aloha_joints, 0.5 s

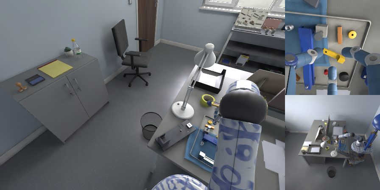R joints -22 44 -30 84 22 59 14, 592 10 125, -1 -3 -100, 89 -46 1, 40, tips 0 -28 146, 24 14 147, -24 13 146. Torso joints 478. Base. Head 31 46. Camera 9 193 764, 59 36 -72, 52 -85 0
[-0.377, 0.774, -0.532, 1.463, 0.387, 1.022, 0.243, 0.28, 0.000, -0.028, 0.146, 0.024, 0.014, 0.147, -0.024, 0.013, 0.146, 0.478, 0.000, 0.000, 0.000, 0.550, 0.799]

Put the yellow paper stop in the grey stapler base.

[-0.165, 0.894, -0.489, 1.276, 0.414, 1.076, 0.097, 0.28, 0.000, -0.028, 0.146, 0.024, 0.013, 0.147, -0.024, 0.013, 0.146, 0.478, 0.000, 0.000, 0.000, 0.549, 0.799]
